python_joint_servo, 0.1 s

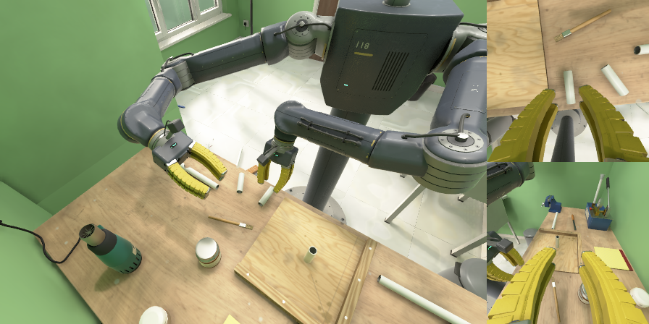R joints 49 68 -42 97 -66 73 -84, 581 -335 256, 24 90 -37, 97 -26 0, 43. L joints 87 -13 -103 104 -147 100 -108, 416 -228 70, 33 -10 -94, -30 -95 -1, 40. Camera 839 -156 694, -60 -24 -77, -32 95 -4
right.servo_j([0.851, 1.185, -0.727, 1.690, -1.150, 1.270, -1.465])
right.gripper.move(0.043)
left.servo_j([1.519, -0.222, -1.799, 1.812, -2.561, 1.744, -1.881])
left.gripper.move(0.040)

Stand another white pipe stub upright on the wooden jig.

right.servo_j([0.850, 1.185, -0.727, 1.690, -1.150, 1.270, -1.465])
right.gripper.move(0.042)
left.servo_j([1.498, -0.230, -1.824, 1.805, -2.608, 1.731, -1.849])
left.gripper.move(0.038)
